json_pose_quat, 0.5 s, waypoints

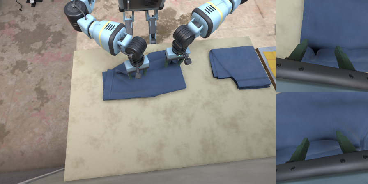R 602 -83 76, 6 2 -100, 22 -97 -1, 70. L 545 123 67, 4 0 -100, 7 -100 1, 69. Base. Camera 950 -113 739, -35 3 -94, 9 100 0
{"right": {"position": [0.602, -0.083, 0.076], "rotation": [0.007, -0.993, -0.112, -0.031], "gripper": 0.070}, "left": {"position": [0.545, 0.123, 0.067], "rotation": [0.003, 0.999, 0.037, 0.018], "gripper": 0.069}, "base": [0.000, 0.000, 0.000]}

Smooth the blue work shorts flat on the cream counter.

{"right": {"position": [0.605, -0.073, 0.039], "rotation": [0.005, -0.993, -0.121, 0.000]}, "left": {"position": [0.547, 0.123, 0.036], "rotation": [0.001, 0.999, 0.040, 0.003]}}
